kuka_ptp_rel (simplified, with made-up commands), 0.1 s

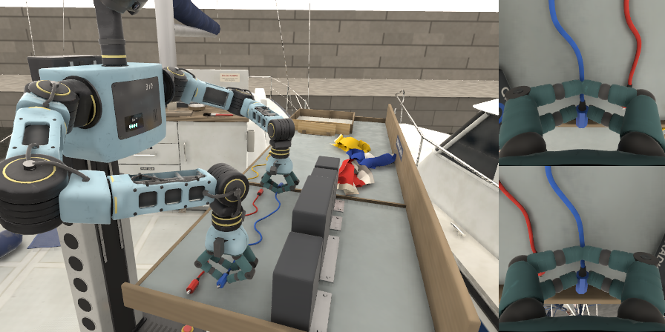R joints 64 53 -79 102 73 -84 48, 463 -226 25, 0 0 -100, 100 1 0, 0, tips 19 -4 106, 19 5 107, -19 12 108, -19 -12 107. L joints 64 51 -78 102 72 -85 49, 466 217 26, 1 0 -100, -100 1 -1, 0, tips 19 4 107, 19 -5 106, -19 -11 107, -19 12 107. Torso joints 713. Base. Camera 680 -744 493, -29 89 -35, 95 32 1

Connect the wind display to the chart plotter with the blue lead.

R: PTP_REL {A1 0.48, A2 -0.79, A3 -0.13, A4 -0.02, A5 0.14, A6 -0.47, A7 -2.27}
R: GRIP(0.4)
L: PTP_REL {A1 0.39, A2 0.19, A3 -0.01, A4 0.07, A5 0.37, A6 -0.18, A7 -2.87}
